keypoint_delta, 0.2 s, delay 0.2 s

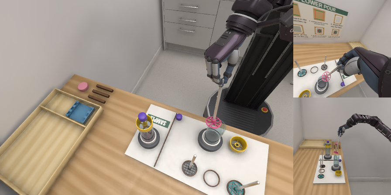R 152 337 268, 12 93 -35, -94 0 -33, 0, tips 13 33 104, 20 48 105, 5 41 105, -8 35 52, -18 33 47. Base. Camera 677, -10 82 56, 99 12 0

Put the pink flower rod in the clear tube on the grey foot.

R510509495505499500497499496t501503499i499497500m500499499r500500500l500500501 B500500500
